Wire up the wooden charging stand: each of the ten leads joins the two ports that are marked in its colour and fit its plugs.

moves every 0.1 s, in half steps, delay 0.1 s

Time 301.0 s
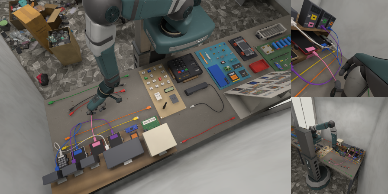C568 R443701313491598485416484447007t517531607i518563608m506543574e476565345

R520484580525482516500
R520484580528482517500
R520484583528482517500
R518484584529482516500
R518484584528484514500
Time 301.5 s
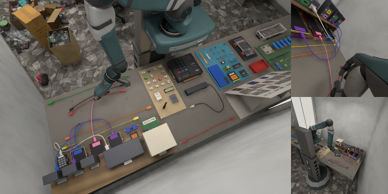C568 R448696336476597506430487430007t517531607i518563608m506543574e474559353

R520484583528486514500
R519484578527486512500
R516486571526488511500
R513490560522490509500
R508494537
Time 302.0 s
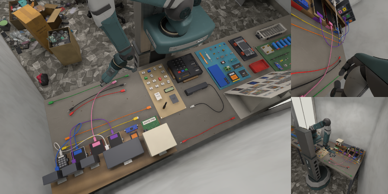C568 R453692357462589525441498420007t517531607i518563608m506543574e471557362

R501498514506500501500
hold
R498500501500500500500
hold
R500500500502500499500t499494500i499506500
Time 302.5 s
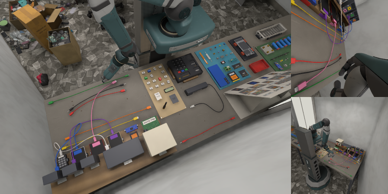C568 R453691360461588528442500419007t517531607i518563608m506543574e471557364

R500506500510494493500t499493500
R500510503518488487500
R500510503521484482500t500497500
R501512502521484482500
R501514502520482480500
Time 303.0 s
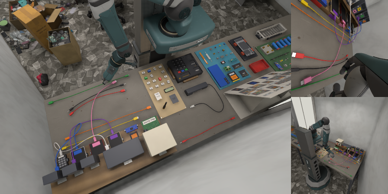C568 R453694361468587537452519414017t517524607i517569608m506544575e473553364

R501514502522480479500
R500512503520480477500
R500512503520480477500
R501514502518480477500
R501514502518480477500
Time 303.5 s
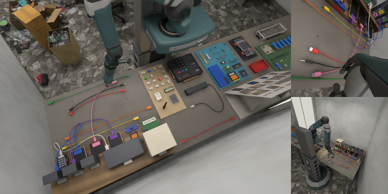C568 R454697362477585548475543413017t517524607i517569608m506544575e474551364

R501514502516478475500
R501514502516478475500
R501514502515478476500
R502514503514478475500
R502514503514478475500
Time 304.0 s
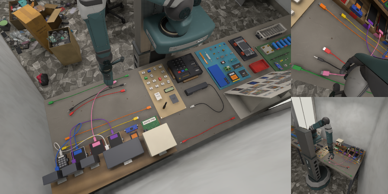C568 R455701363485581557505558419017t517524607i517569608m506544575e472555363

R501514502511478474500
R501514502511478474500
R500514503510478473500
R501514504508478474500
R501514504507478472500
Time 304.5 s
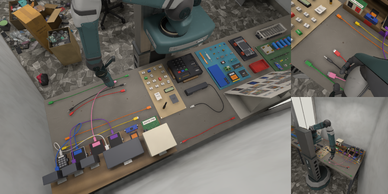C568 R455705364492578562537560429017t517524607i517569608m506544575e468562361

R502514503507478472500
R501516502504478472500
R501516502504480472500
R501514504503480470500
R501514504503480470500
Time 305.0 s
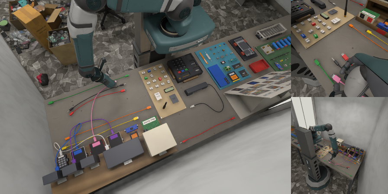C568 R456709365500576565565549442017t517524607i517569608m506544575e464574359

R502516503500482470500
R501518502500482470500
R501518502500482470500
R502520503499484468500
R502524503498484471500
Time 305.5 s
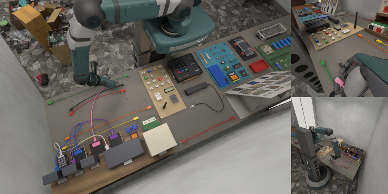C568 R457714366511575565585527455017t517524607i517569608m506544575e460589358

R501526502496488475500
R503526500497490480500
R503528500499494486500
R500526500500496493500
R500516500
